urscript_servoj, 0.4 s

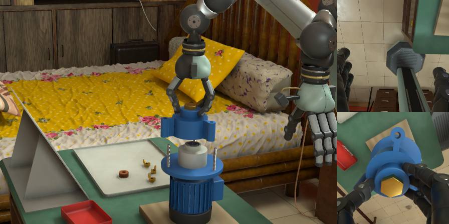R joints 133 14 -126 83 -73 44 -7, 581 -119 335, 0 -1 -100, -93 36 -1, 49, tips 0 -36 145, 23 22 146, 0 31 147, -23 23 146. L joints 147 38 -125 118 -74 39 -108, 449 214 338, 0 0 -100, 0 -100 0, 126, tips 0 76 145, 23 -74 147, 0 -74 147, -23 -74 147. Torso joints 687. Base. Camera 1162 1165 781, -35 -88 -31, -93 37 2
servoj([2.3300, 0.2366, -2.2044, 1.4520, -1.2698, 0.7657, -0.1167]) # right
rq_move(155) # right
set_thumb([0.000, -0.036, 0.145]) # right
set_index([0.023, 0.022, 0.146]) # right
set_middle([0.000, 0.031, 0.147]) # right
set_ring([-0.023, 0.023, 0.146]) # right
servoj([2.5592, 0.6675, -2.1806, 2.0606, -1.2939, 0.6805, -1.8890]) # left
rq_move(0) # left
set_thumb([0.000, 0.076, 0.145]) # left
set_index([0.023, -0.074, 0.147]) # left
set_middle([0.000, -0.074, 0.147]) # left
set_ring([-0.023, -0.074, 0.147]) # left
set_torso([0.687])
set_base([0.000, 0.000, 0.0000])

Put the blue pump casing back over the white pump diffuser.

servoj([2.3131, 0.1989, -2.1834, 1.4443, -1.2588, 0.7632, -0.1223]) # right
rq_move(185) # right
set_thumb([0.000, -0.009, 0.137]) # right
set_index([0.023, 0.011, 0.143]) # right
set_middle([0.000, 0.011, 0.142]) # right
set_ring([-0.023, 0.011, 0.143]) # right
servoj([2.5579, 0.6697, -2.1805, 2.0641, -1.2920, 0.6776, -1.8864]) # left
set_torso([0.689])
set_base([0.000, 0.000, -0.0003])
